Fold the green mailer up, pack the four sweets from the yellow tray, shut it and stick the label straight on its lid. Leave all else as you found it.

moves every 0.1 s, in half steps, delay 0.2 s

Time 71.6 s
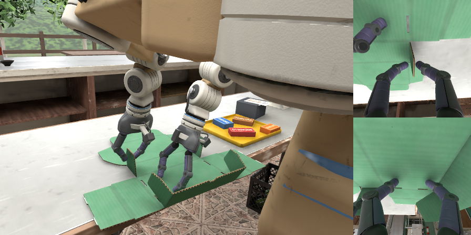C519 R499590390465591476556500417060t500462646i500538647e573502415 L472581405481595524419499442016t500516646i500484647e480492340

hold
Rt500499501
Ri500499502
hold
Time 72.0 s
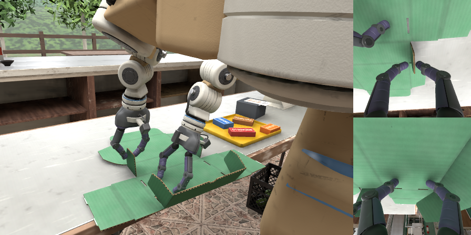C519 R499591390464590476556500417060t500462645i500539645e573502415 L472580406489598515417499444015t500516646i500484647e487494344

hold
Ri500499502 L499498499
hold
Ri500499502
Rt500498501
hold
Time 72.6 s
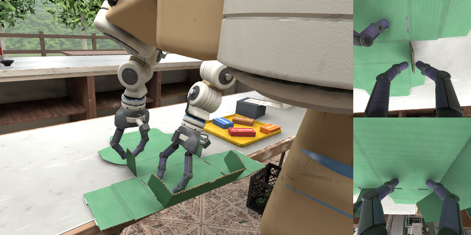C519 R499591390464590476556500417060t500462646i500539646e573502415 L471580406489598516417499444015t500516646i500484647e487494344

L500496497
Ri500499502 L499498499499500499500t500494500i500506500
L496498499497500500500
Lt500494500i500506500
Lt500494500i500506500
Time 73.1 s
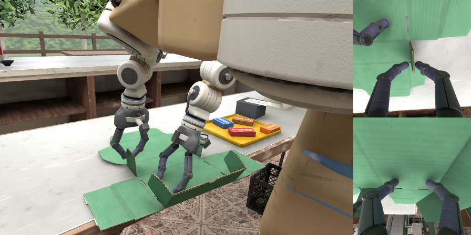C519 R499591390464590476556500417060t500462646i500538646e573502415 L471580406489598515417499444013t500515646i500485647e488495344

Lt500494500i500506500
Rt500497500i500498502 Lt500498499i500504498
Lt500496497i500509495
Lt500495497
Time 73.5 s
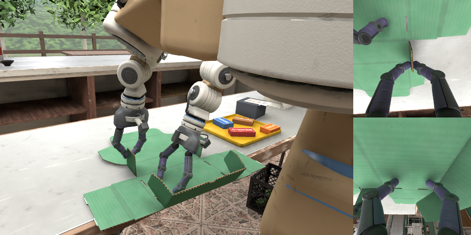C519 R499591390464590476556500417060t500462646i500538646e573502415 L471580407489598514417498444000t500508647i500491648e490495345

Ri500499502 Lt500493497i500509496
Rt500498501 L500498497
hold
hold
hold
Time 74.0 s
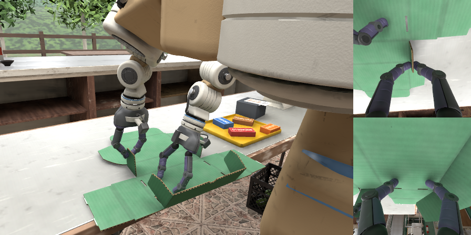C519 R499591390465590475556499417060t500461646i500538647e573502415 L471580407489598514417498444000t500508646i500492646e490495345

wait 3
Ri500500502 L503500489503500500500
L507494485508500503500
Rt500497501 L513488479517500506500
L519486473524502510500
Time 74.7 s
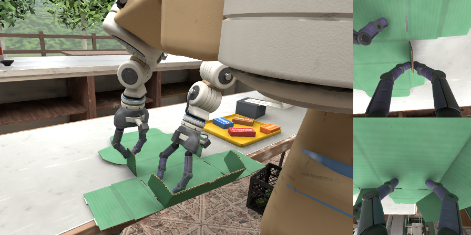C519 R499591390465590475556499417060t500462646i500538647e573502415 L471580406488598515417499444000t500507646i500492646e488495344

L523486469528502512500
L527488465528502509500
L527492465523502506500
Ri500499501 L524494468517500503500
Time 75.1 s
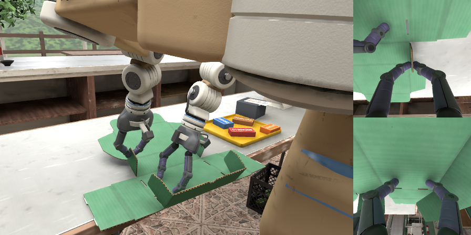C519 R499591390465590475556499417060t500462646i500538647e573502415 L473578403482594530417502445000t500508646i500492647e472491334

L516498479508500500500
hold
Rt500496500
hold
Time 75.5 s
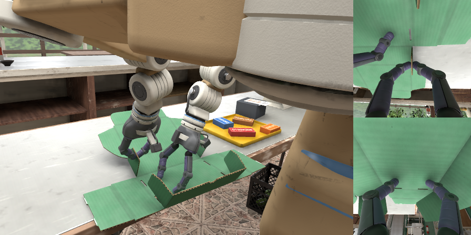C519 R499591390465590475556500417060t500462646i500538647e573502415 L477577398479588542416506445000t500508646i500492647e465492327

Lt500492497i500511496
Ri500500501 Lt500488494i500518491
Lt500485492i500523488
L507500490t500485492
L511502483501502499500
L516506476503502497500
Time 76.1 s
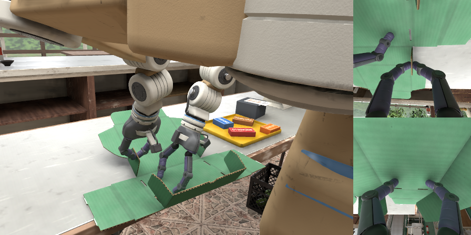C519 R499591390465590475556500417060t500462646i500538646e573502415 L477577397479588542416507445000t500507646i500493647e465492327

Ri500500502 L517508472
L519512470501502499500
L519516473501502499500
Rt500496501 L516518476503500497500
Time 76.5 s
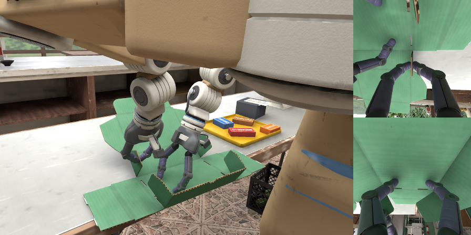C519 R499591390465590475556500417060t500461646i500538646e573502415 L480577394480587545416509446000t500507646i500493647e463493325

L513520479
L509516483
Rt500497501
hold
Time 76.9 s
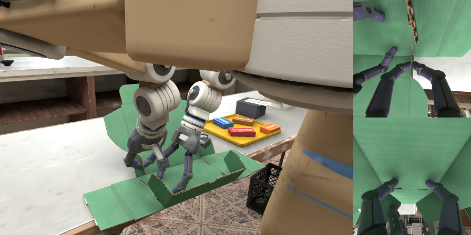C519 R499591390465590475556500417060t500461646i500538646e573502415 L482580390481586547416511447000t500506645i500493647e461495323

hold
L507514487500500497500
Ri500501502 L513522479503500497500
L513528476503502497500
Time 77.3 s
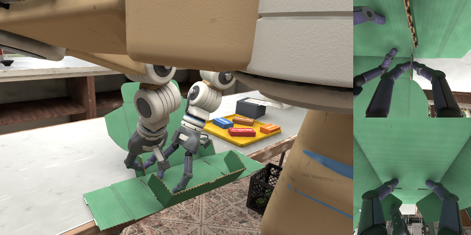C519 R499591390465590475556500417060t500461646i500538646e573502415 L483580389481586547416511447000t500506645i500493647e461495323

L513530479501502496500
L510528482
L509524486
L504518490
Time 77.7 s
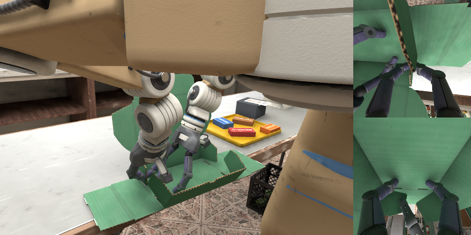C519 R499591390465590475556500417060t500462646i500538646e573502415 L485585386483585549416514447000t500506645i500493647e459499320

L504512493
L503508494499500499500
hold
Rt500496501
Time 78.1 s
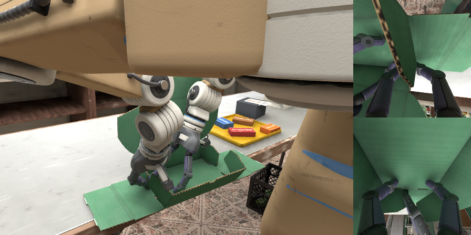C519 R499591390465590475556500417060t500462646i500538647e573502415 L486588385484585550416514447000t500506645i500493647e459502319

L503506494499502499500
hold
hold
R510492502t500490500i500507501
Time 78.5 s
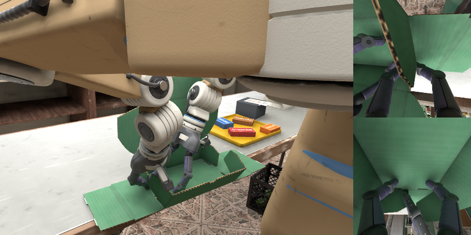C519 R499591390465590475556500417060t500462646i500538647e573502415 L486588385484585550416515448000t500506645i500493647e459502319

R518466504t500475500i500522501e511468517
R524438507t500468498i500535498
R535424516t500473498i500530498
R549420524t500487499i500516498 Lt500487494i500523487
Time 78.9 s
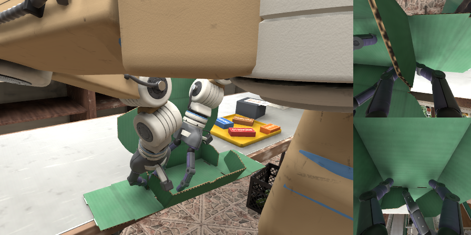C519 R501586390465591476556500417091t500444647i500552648e574499417 L486588385485585550416515448000t500506645i500492647e458502318

R560418536t500496500
R573428546499500501500t500498499
R584442552496500504500t500498499
R598454560489500511500
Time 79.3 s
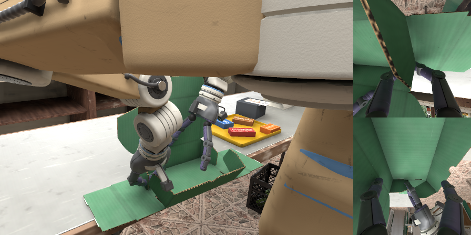C519 R510572395464590477556501417126t500426646i500574646e584488426 L486588384485585550416515448000t500506645i500492647e458502318

R610464566484500518500
R613474569480498525500t500501500e679520543
R605490567476498532500t500501501e675540519
R594526567466498545500e663574497
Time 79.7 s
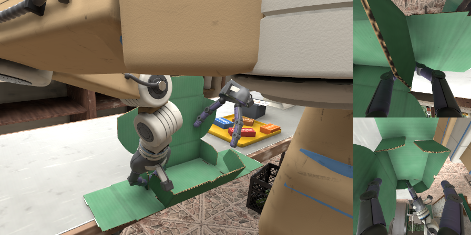C519 R532562409455584471555501417126t500424645i500574646e612485437 L486588385485585550416515448000t500506645i500492646e458502318

R583556564461500555500e626588483
R553548543476500538500e565562484
R524520519491500517500
hold
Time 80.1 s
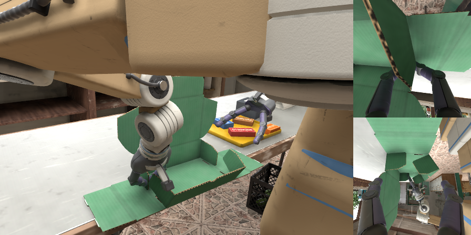C519 R548566420435561455556499417126t500425646i500574646e644497438 L486588385484585550416515448000t500506645i500492646e458502318

hold
hold
hold
Rt500499499i500502500
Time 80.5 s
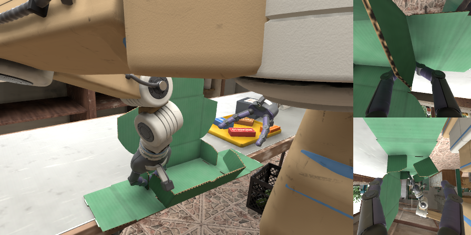C519 R551569423430554453556500417126t500425646i500574646e647500436 L486588385485585550416515448000t500506645i500492646e458502318

Rt500491495i500509496
Rt500482488i500518490
Rt500477483i500523484
Rt500482485i500520486
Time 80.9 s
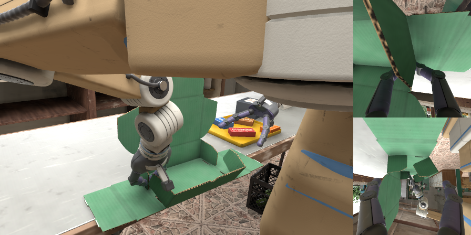C519 R551569423430554453556500417126t500420643i500579644e647500436 L486588385485585550416515448000t500506645i500492646e458502318

hold
hold
hold
hold
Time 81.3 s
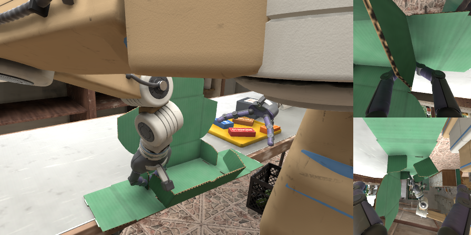C519 R551569423430554453556500417126t500398626i500602629e647500436 L486588385485585550416515448000t500506645i500492646e458502318

R489522491500498500500
R476546484
R469554480500498500500
R468546478501498499500
R466542474
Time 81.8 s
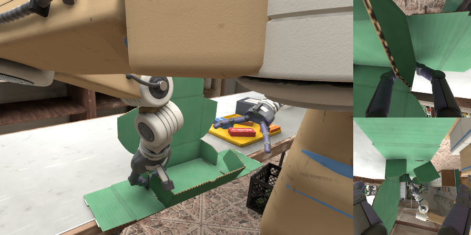C519 R548575421431554452557500418126t500398626i500602629e643503437 L486588385485585550416515448000t500506645i500492646e458502318

R463536471
R462526470
R462514470
R462506470
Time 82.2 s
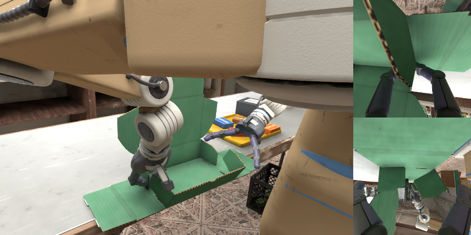C519 R541584416432555451558499419126t500398626i500602629e635510437 L486588385485585550416515448000t500506645i500492646e458502318

R465502473
R478500480
hold
hold
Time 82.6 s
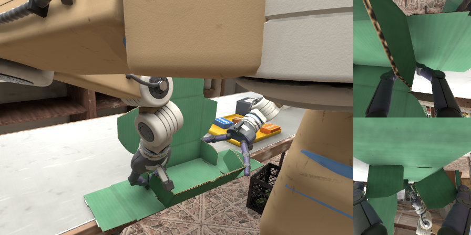C519 R533586411432555451558500418126t500398626i500603628e628513437 L486588385485585550416515448000t500506645i500492646e458502318

hold
Ri500498501
hold
R497496497
hold
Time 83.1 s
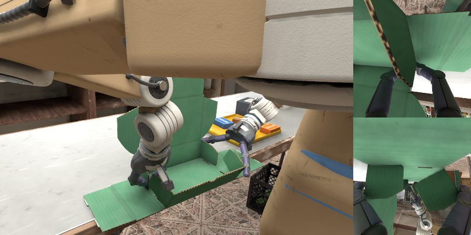C519 R533586410432555451558500419126t500398626i500603628e627514437 L486588385485585550416515448000t500506645i500492646e458502318

hold
Ri500501499
hold
Rt500506505i500499500 Lt500488494i500524487
R497498500t500512510i500499500
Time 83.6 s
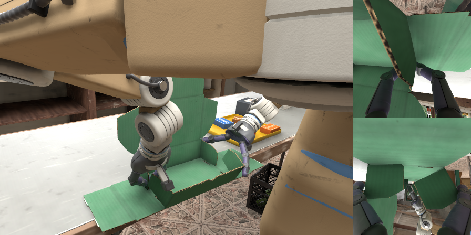C519 R532586411432555451558500419126t500398626i500601630e627514437 L486588385485585550416515448000t500506645i500492646e458502318

R496498501t500512510i500501500
R494496500t500503502i500499501
R496498499i500490507
R494498500t500502500i500480512
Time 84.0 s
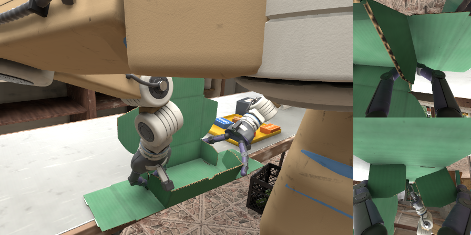C519 R532586411432555452558500418126t500408634i500601629e627514437 L486588385485585550416515448000t500506645i500492646e458502318

R493498501t500509505i500481512
R491498503t500507504i500487508
R493498501t500507505i500490504
R493498501t500503503i500495502
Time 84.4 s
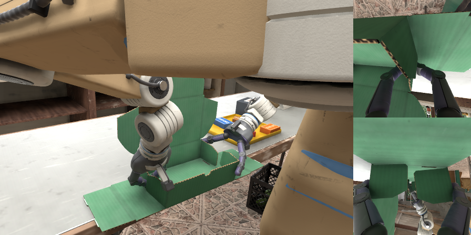C519 R531586412432555451558500419126t500412636i500588638e626514437 L486588385484585550416515448000t500506645i500492646e458502318

hold
R494498497i500498501
Ri500497502
Ri500496502
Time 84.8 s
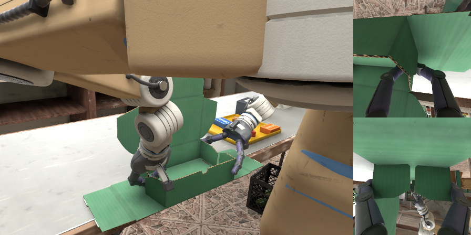C519 R530586413432555452558500418126t500414638i500586639e625514437 L486588384484585550416515448000t500506645i500492646e458502318

hold
Ri500495503
hold
hold
Ri500495503
R497500497
R497504497i500494503
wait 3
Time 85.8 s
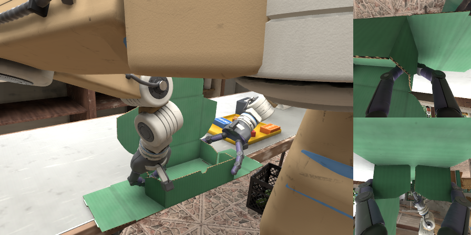C519 R530586413432555451558500418126t500414639i500585639e625514437 L486588384484585550416515448000t500506645i500493646e458502318

Lt500494497i500513494
Lt500499500i500501500
Lt500502500i500498500
Lt500504500i500496500
Lt500511500i500490500
L500498497t500524500i500478499
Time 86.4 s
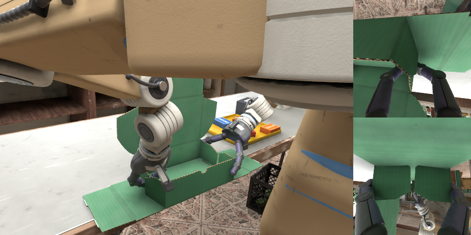C519 R530586413432555451558500418126t500414639i500584639e625514437 L486588384485585550416515448000t500507646i500491647e458502318

R501498496 Lt500526500i500475500
Lt500518500
hold
hold
